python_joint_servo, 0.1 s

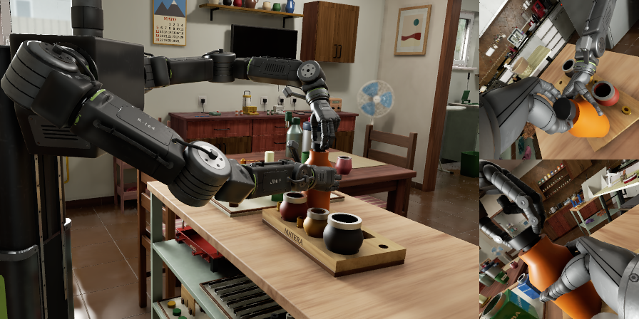R joints 56 -7 -76 54 52 -6 82, 573 270 148, -11 96 -26, 99 11 -2, 75, tips 12 -5 105, 18 83 106, 4 83 106, -10 83 102, -24 89 85. L joints 101 56 -103 81 121 -60 -48, 572 274 232, 0 3 -100, -44 90 3, 37, tips 13 -14 104, 19 -64 105, 4 -64 105, -9 -36 47, -18 -35 43. Torso joints 797. Base. Camera 479 -873 426, -11 97 -21, 99 12 4
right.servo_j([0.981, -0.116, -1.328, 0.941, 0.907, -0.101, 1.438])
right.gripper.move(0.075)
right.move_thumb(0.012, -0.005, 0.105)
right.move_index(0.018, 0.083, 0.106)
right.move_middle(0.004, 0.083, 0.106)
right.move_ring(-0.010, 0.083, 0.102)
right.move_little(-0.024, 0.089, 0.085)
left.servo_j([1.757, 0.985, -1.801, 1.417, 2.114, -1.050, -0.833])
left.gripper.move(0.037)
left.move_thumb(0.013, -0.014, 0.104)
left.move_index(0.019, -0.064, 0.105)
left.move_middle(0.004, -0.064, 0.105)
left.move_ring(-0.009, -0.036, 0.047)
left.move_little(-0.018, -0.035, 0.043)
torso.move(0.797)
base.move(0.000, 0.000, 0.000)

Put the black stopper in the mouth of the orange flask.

right.servo_j([0.987, -0.117, -1.348, 0.929, 0.922, -0.086, 1.440])
right.gripper.move(0.060)
right.move_thumb(0.007, 0.029, 0.105)
right.move_index(0.017, 0.064, 0.108)
right.move_middle(0.003, 0.071, 0.105)
right.move_ring(-0.010, 0.076, 0.103)
left.servo_j([1.677, 0.830, -1.723, 1.115, 2.290, -1.398, -1.405])
left.gripper.move(0.023)
left.move_thumb(0.013, -0.034, 0.099)
left.move_index(0.018, -0.051, 0.102)
left.move_middle(0.005, -0.055, 0.103)
left.move_ring(-0.009, -0.035, 0.047)
left.move_little(-0.018, -0.035, 0.042)
